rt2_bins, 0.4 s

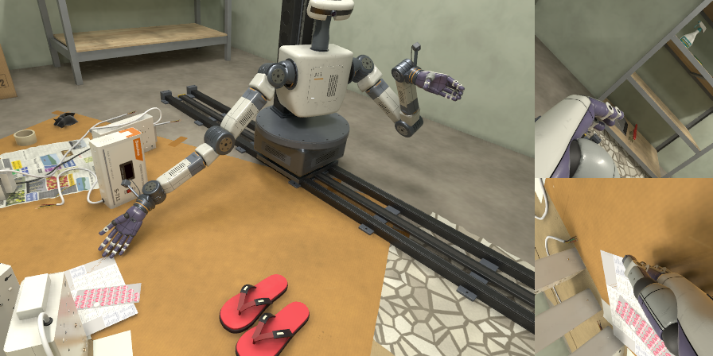R 339 -929 113, 78 -59 20, -14 -48 -87, 30, tips 56 104 74, 27 142 99, 4 155 100, -20 143 100, -40 123 85. L 539 198 589, 81 -58 -7, -58 -81 -4, 96, tips 15 12 123, 21 -106 124, 4 -106 125, -13 -107 122, -28 -104 102. Base. Camera 1344 -900 962, -74 40 -55, 44 90 7

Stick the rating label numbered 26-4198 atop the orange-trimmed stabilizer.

0 128 128 128 128 128 128 180 128 128 128 128 128 128 132 129 128 129 130 126 128 128 128 128 128 128 128 128 128 0 128 128 128 128 128 128 128 128 128 128 128 128 128 128 128 128 128 128
